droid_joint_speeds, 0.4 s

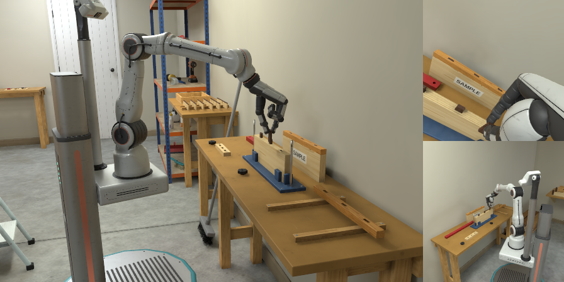R joints 49 4 99 10 54 -55, 502 -382 203, 0 1 -100, 94 -35 0, 0, tips 21 54 176, 23 78 178, 9 63 89, -14 60 80, -31 59 72. Torso joints 383. Base. Camera -338 -1493 511, 45 86 -25, 88 -47 -2

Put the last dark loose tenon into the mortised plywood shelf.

[0.02, 0.11, -0.07, 0.03, -0.04, -0.02, 1.00, 0.000, 0.000, 0.000, 0.000, 0.000, 0.000, 0.000, 0.003, 0.001, 0.000, 0.000, 0.000, 0.000, 0.000, 0.000, 0.000, 0.000, 0.000, 0.000]
